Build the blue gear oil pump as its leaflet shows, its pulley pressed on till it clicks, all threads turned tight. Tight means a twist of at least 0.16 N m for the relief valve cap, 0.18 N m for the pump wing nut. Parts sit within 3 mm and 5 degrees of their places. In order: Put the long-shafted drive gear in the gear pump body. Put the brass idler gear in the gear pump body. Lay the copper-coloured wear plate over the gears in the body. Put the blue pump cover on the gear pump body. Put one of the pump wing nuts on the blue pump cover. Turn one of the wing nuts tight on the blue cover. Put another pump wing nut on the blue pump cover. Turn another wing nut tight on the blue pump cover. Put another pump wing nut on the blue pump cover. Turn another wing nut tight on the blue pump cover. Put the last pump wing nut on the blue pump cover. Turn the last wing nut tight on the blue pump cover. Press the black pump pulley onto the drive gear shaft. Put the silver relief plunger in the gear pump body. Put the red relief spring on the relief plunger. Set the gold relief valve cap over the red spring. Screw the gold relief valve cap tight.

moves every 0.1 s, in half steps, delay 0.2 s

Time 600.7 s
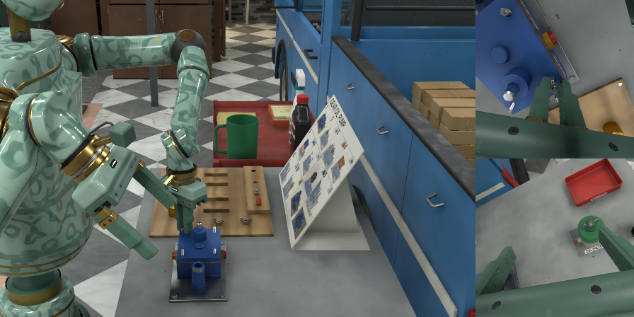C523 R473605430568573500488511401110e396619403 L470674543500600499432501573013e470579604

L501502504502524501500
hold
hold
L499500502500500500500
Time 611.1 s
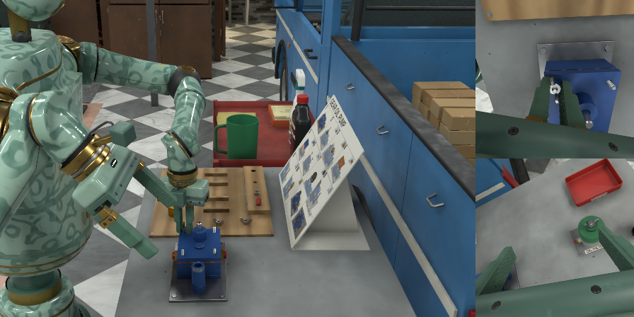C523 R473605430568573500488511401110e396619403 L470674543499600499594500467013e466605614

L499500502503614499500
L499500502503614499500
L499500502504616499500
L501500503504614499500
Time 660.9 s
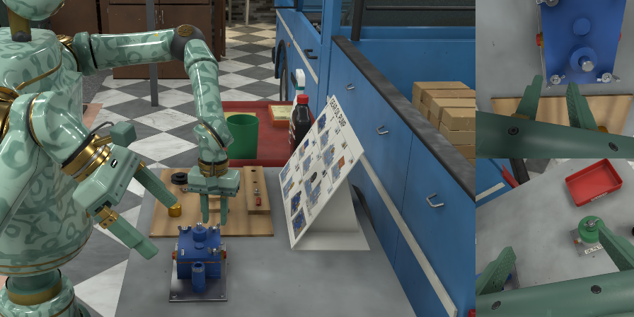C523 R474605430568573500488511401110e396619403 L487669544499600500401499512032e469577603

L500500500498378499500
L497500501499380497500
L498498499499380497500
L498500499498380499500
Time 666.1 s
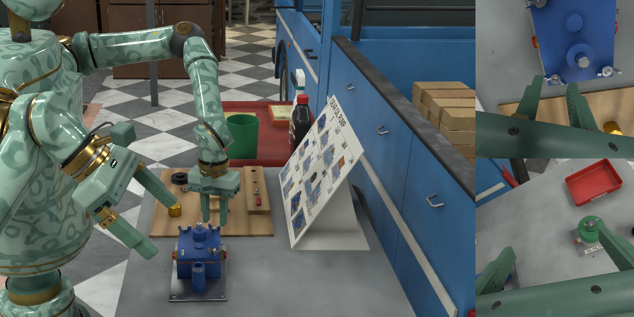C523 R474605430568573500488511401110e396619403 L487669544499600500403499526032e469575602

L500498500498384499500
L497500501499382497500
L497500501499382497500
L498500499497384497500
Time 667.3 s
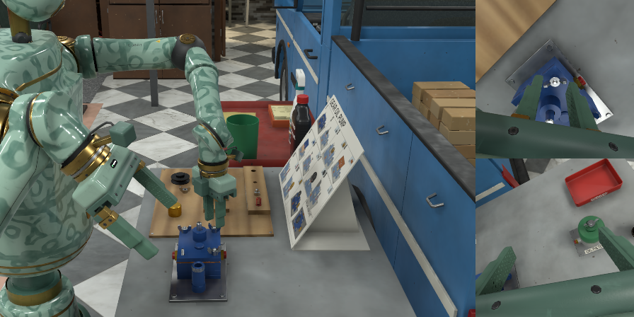C523 R474605430568573500488511401110e396619403 L487669544500600500570500428032e470584607

L500504500499392497500e499516502
L500516500500432500500
L498530499
L498526499500496500500
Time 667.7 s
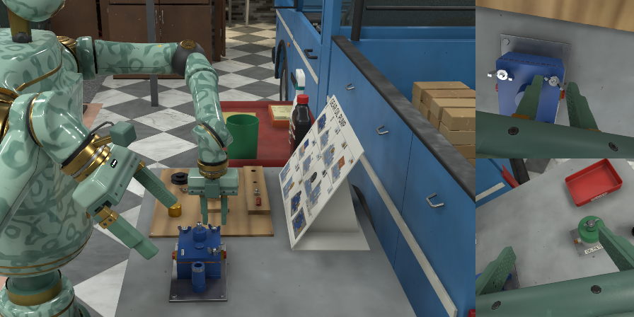C523 R474605430568573500488511401110e396619403 L487669544500600500600500505032e469588608

L499512502498500499468
L499502502
hold
hold
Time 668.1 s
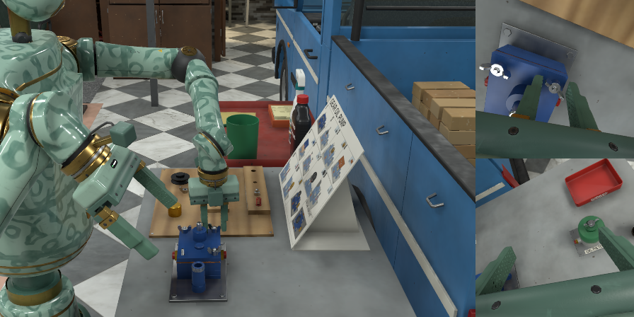C523 R474605430568573500488511401110e396619403 L487674544500600500599500516028e469591608

hold
hold
L500498500502546501500
L500498500502590501500
L500498500502608501500
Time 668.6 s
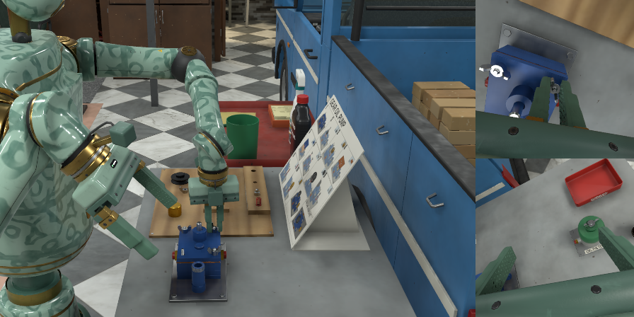C523 R474605430568573500488511401110e396619403 L487674544500600500599500516013e469592608

L500498500502610501500
L499498502502610501500
L499498502503610499500
L499498502504610499500
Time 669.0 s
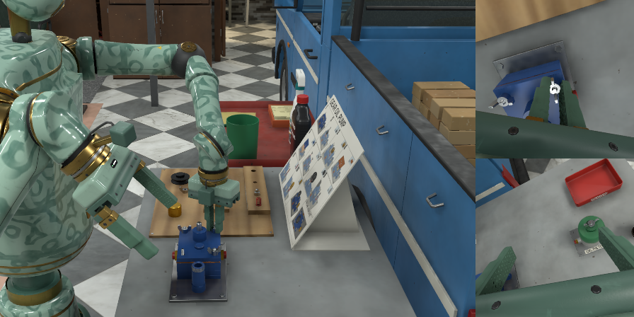C523 R474605430568573500488511401110e396619403 L487674544500600500584500446013e470588606

L499498502504610499500
L499498502504610501500
L499498502504610501500
L499498502504610501500
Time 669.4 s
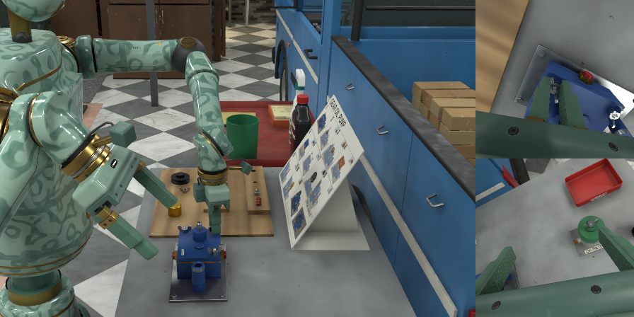C523 R474605430568573500488511401110e396619403 L487674544500600500518500402013e470584604

L499498504504608501500
L501498504504610501500
L501498504504610501500
L501498504504610499500
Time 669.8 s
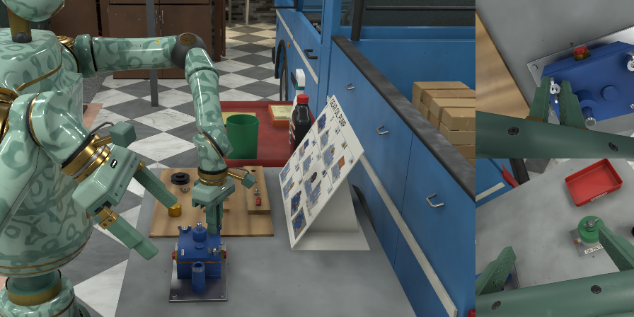C523 R474605430568573500488511401110e396619403 L487674543500600499441500419013e470582603

L501498504504608499500
L501498504504610499500
L501498504504610501500
L503498505504610501500
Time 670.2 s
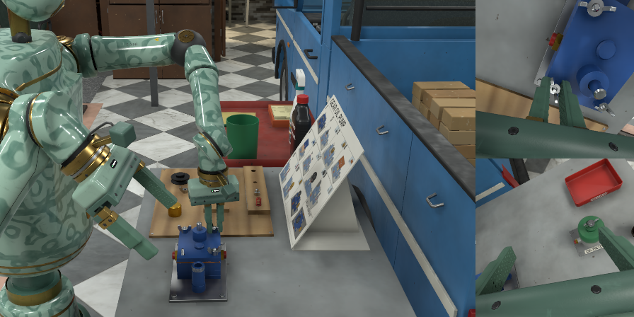C523 R474605430568573500488511401110e396619403 L487674543500600499401500488013e470579601

L503498505504610499500
L503498505503608499500
L503498505503604499500
L503498505503586499500
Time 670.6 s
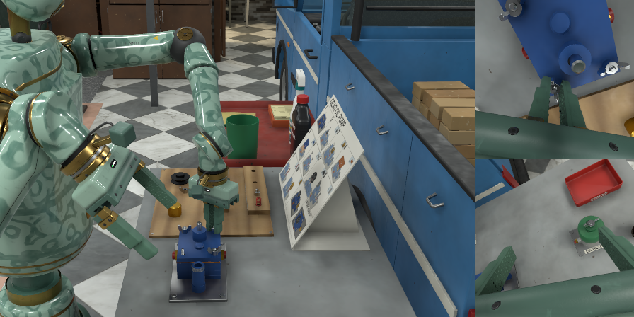C523 R473605430568573500488511401110e396619403 L487674543500600499424500564013e470577600

L503498505504566499500
L503498505504558499500
L503498505503556499500
L503498505502554501500
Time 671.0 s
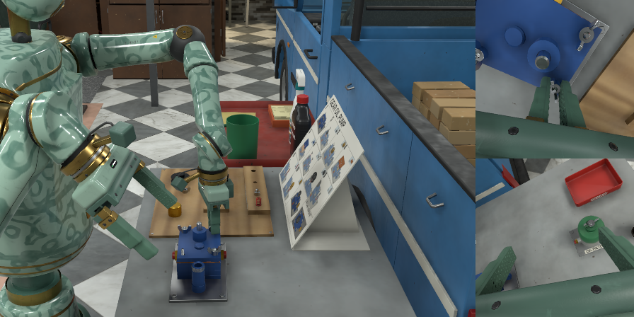C523 R473605430568573500488511401110e396619403 L487674543500600499477501597013e470576599

L503498505502552501500
L503498505503540499500
L503498505503528499500
L499500502500500500500
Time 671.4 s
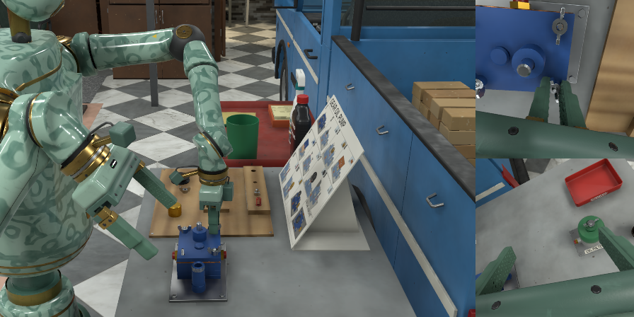C523 R473605430568573500488511401110e396619403 L487674543499600500517501599013e470576599

hold
hold
hold
hold
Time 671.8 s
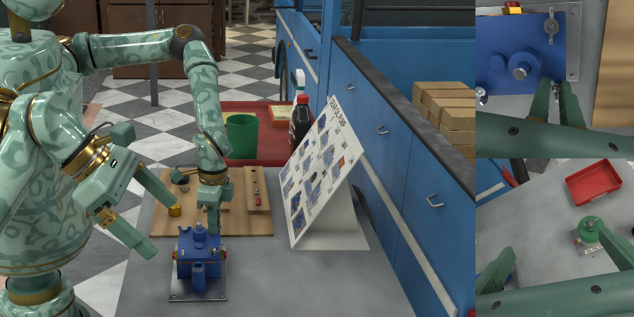C523 R474605430568573500488511401110e396619403 L487674543499600499523501597013e470576599

L499500502500498500515
hold
hold
hold
hold
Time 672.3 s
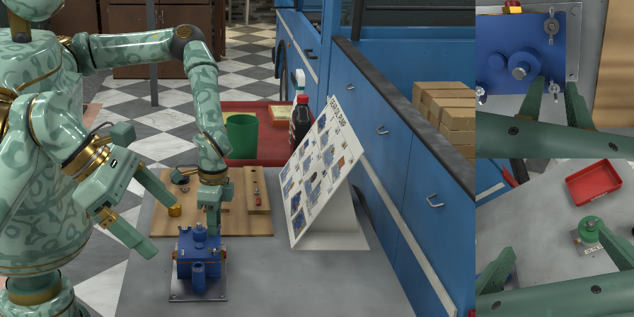C523 R474605430568573500488511401110e396619403 L487674544499600499522501597028e470576599

L500490500
L500476500
L499458502497488497500
L499440504494466492500
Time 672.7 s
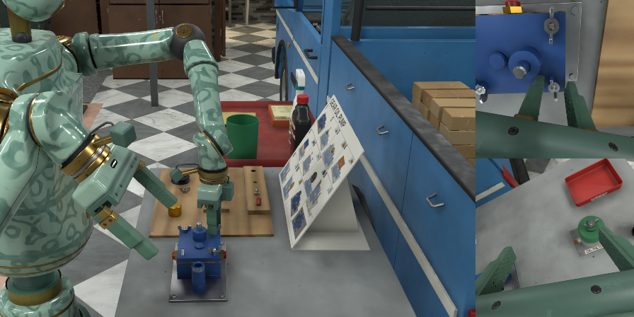C523 R474605430568573500488511401110e396619403 L487673544499600499522501598028e470575599

L495428523490440486500
L488426549483416480503
L482442576479402481500
L474470594478400484504
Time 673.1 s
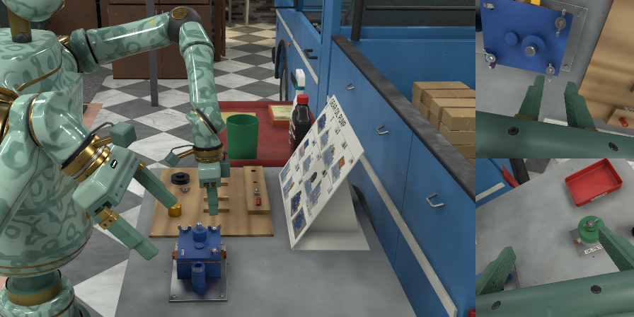C523 R474605430568573500488511401110e396619403 L486660547508600495490505599028e467566605

L470490606476400488500
L469498608478400491505e449530620
L466500611482398503500e441546618
L461502614488398519500
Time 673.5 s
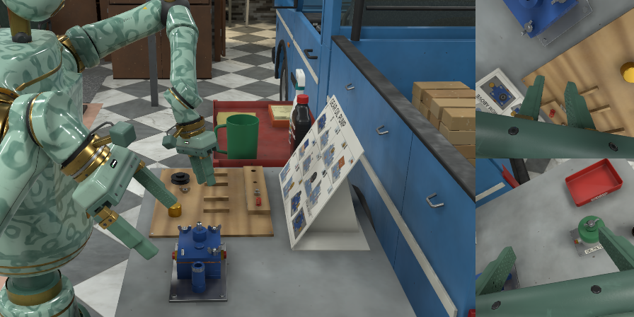C523 R474605430568573500488511401110e396619403 L481654567525597492428524565031e458560628

L459504613489398526500
L458504610491398527503e420546584
L458504610493396523500e411552579
L459504613493396517500
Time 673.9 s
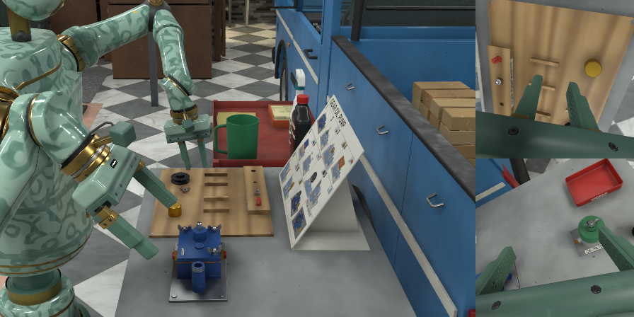C523 R474605430568573500488511401110e396619403 L473654591516599499401516496036e444568651

L464518606493398508500
L467540596495398503500
L477564572496398499500
L488582542497398495500
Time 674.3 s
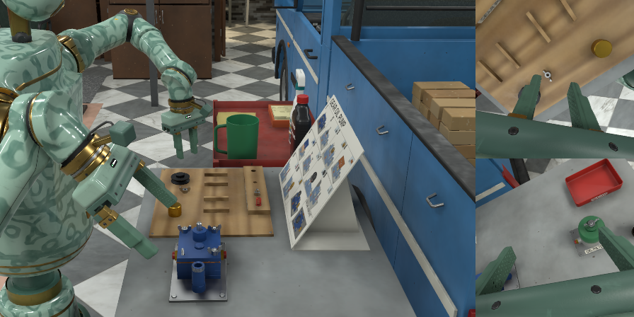C523 R473605430568573500488511401110e396619403 L465657613506600500430505428036e423579667

L494584519497398497500
L496574505493398502500
L496558501492410506500
L496540499493432508500
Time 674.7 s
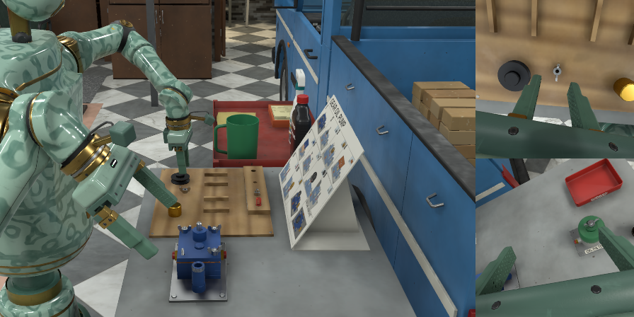C523 R474605430568573500488511401110e396619403 L463673621506600502499503400036e416587670

L498522499496458507500
L498508499499482504500
hold
hold
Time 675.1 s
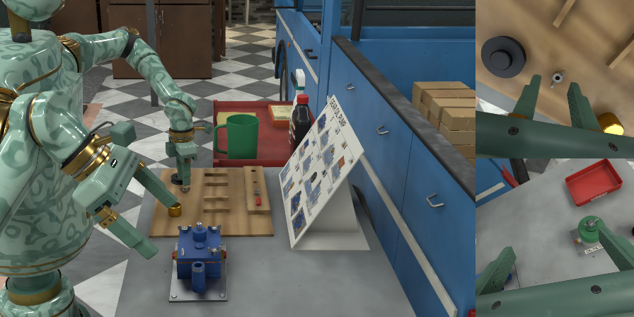C523 R474605430568573500488511401110e396619403 L463680621500600500542500409036e420591668

L500502500500502500495
L501508498500504500500
L501516496500504500500
L501524496500504500500
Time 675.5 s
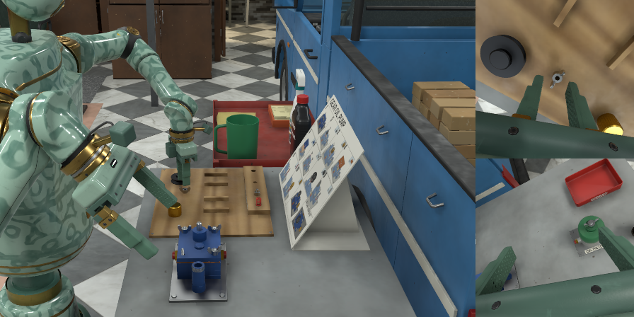C523 R473605430568573500488511401110e396619403 L463681621500600500541500409031e420591668

L501528498
L501526498
L500518500
hold
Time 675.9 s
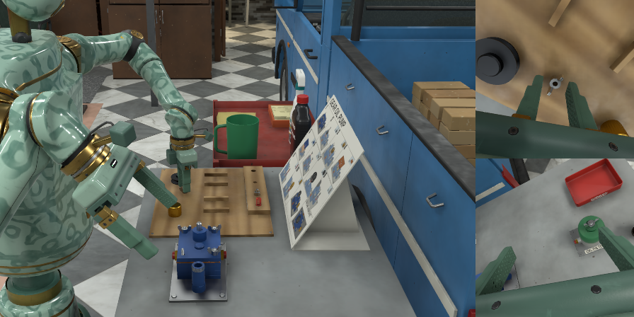C523 R474605430568573500488511401110e396619403 L463686621500600500539500408031e423593667

L500502500
L500500500500500500469
hold
hold
